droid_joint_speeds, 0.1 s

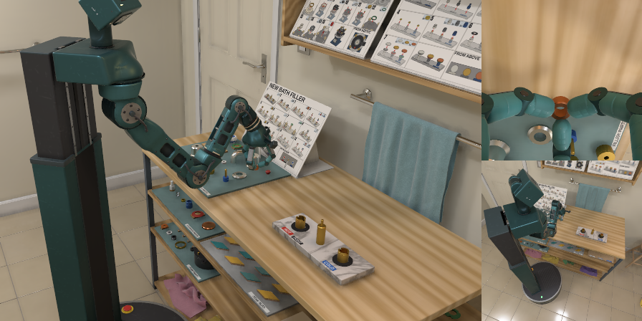R joints -46 34 114 -17 -110 -166, 411 306 118, -1 0 -100, -93 -36 1, 15, tips 0 -17 136, 13 8 136, -14 8 136. Torso joints 558. Base. Camera 712 -1275 899, -20 88 -42, 97 22 1

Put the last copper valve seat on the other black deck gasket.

[0.48, 0.13, -0.25, -0.07, 0.10, 0.10, 1.00, 0.000, 0.000, 0.000, 0.000, 0.000, 0.000, 0.000, 0.000, 0.000, 0.000, 0.000, 0.000, 0.00]
